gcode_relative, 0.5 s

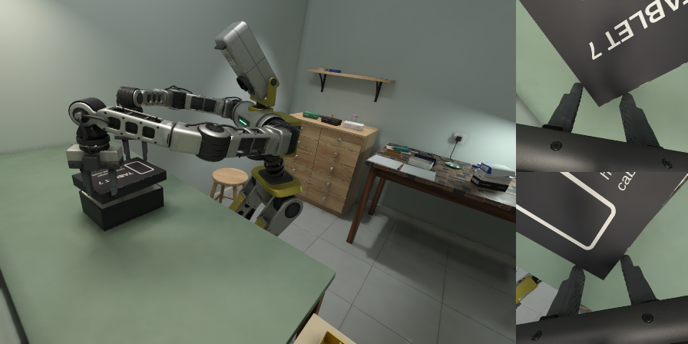R 513 5 160, -1 0 -100, 98 -20 -1, 44. L 603 223 160, 0 0 -100, -98 21 0, 46. Base. Camera 510 913 526, -43 -80 -41, -90 43 11

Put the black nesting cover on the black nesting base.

T1 G91 G1 X-0.6 Y1.2 Z-0.7 A0.0 B0.0 C0.0 S43.0
T2 G91 G1 X-0.4 Y1.5 Z0.3 A0.0 B0.0 C0.0 S44.0
M100 (base) 0.0 0.1 -3.7
